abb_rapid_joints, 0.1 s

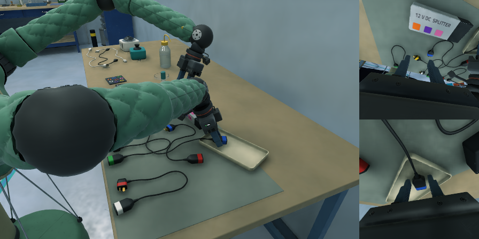R joints 111 40 -120 102 -104 66 -98, 877 -212 20, 41 -12 -91, 27 96 0, 44. L joints 117 19 -121 81 -38 86 62, 798 1 136, -41 -10 -91, 24 -97 -1, 46. Torso joints 533. Camera 575 -846 532, 21 82 -53, 97 -25 -1
T_ROB_R: MoveAbsJ [110.7,39.6,-119.6,102.1,-104.2,65.6,-97.7], vmax, fine, tool0;
T_ROB_R: g_MoveTo 43.9;
T_ROB_L: MoveAbsJ [116.9,18.6,-120.8,81.4,-38.4,85.7,61.7], vmax, fine, tool0;
T_ROB_L: g_MoveTo 45.9;
Set_torso [533.1];

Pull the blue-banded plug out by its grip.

T_ROB_R: MoveAbsJ [111.8,40.0,-119.0,102.8,-103.2,66.7,-98.0], vmax, fine, tool0;
